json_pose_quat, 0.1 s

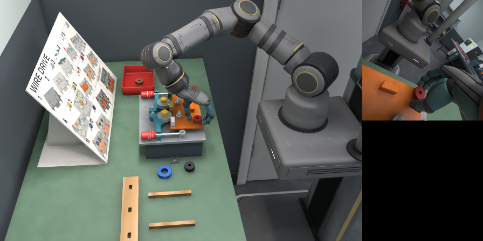R 400 71 925, 0 0 -100, -93 37 0, 30, tips 13 18 105, 20 61 105, 6 60 105. Base. Camera 507 832 1583, -6 -75 -66, -100 8 0
{"arm": {"position": [0.400, 0.071, 0.925], "rotation": [0.001, 0.562, -0.827, -0.001], "gripper": 0.030, "thumb": [0.013, 0.018, 0.105], "index": [0.020, 0.061, 0.105], "middle": [0.006, 0.060, 0.105]}, "base": [0.000, 0.000, 0.000]}

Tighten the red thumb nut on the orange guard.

{"arm": {"position": [0.400, 0.072, 0.925], "rotation": [0.001, 0.561, -0.828, -0.001], "gripper": 0.019, "thumb": [0.013, 0.024, 0.105], "index": [0.020, 0.056, 0.105], "middle": [0.006, 0.055, 0.105]}}
